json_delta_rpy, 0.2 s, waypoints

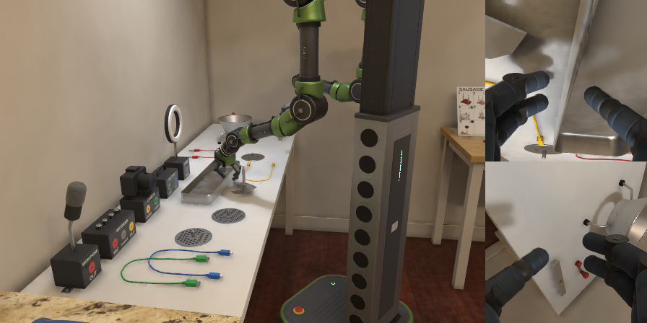R 551 -269 189, 70 1 -71, 66 37 65, 30, tips 0 -24 145, 12 23 146, -12 23 146. L 480 214 33, 25 -38 -89, 84 54 0, 31, tips 0 25 146, 12 -23 146, -12 -23 146. Base. Camera -756 1328 653, 68 -66 -32, -70 -71 -3

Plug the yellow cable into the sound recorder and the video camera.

{"right": {"position": {"x": -7.7, "y": 7.0, "z": -3.7}, "rotation": {"roll": 0.1, "pitch": 0.1, "yaw": -0.4}, "thumb": {"thumb_x": 0.0, "thumb_y": -0.3, "thumb_z": 0.1}, "index": {"index_x": 0.0, "index_y": 0.4, "index_z": 0.1}, "middle": {"middle_x": 0.0, "middle_y": 0.4, "middle_z": 0.1}}, "left": {"position": {"x": 9.4, "y": -7.9, "z": 28.4}, "thumb": {"thumb_x": 0.0, "thumb_y": -0.1, "thumb_z": 0.0}, "index": {"index_x": 0.0, "index_y": -0.1, "index_z": -0.1}, "middle": {"middle_x": 0.0, "middle_y": 0.7, "middle_z": 0.0}}, "base": {"forward": -0.1, "left": 0.2, "turn_left": 0.0}}
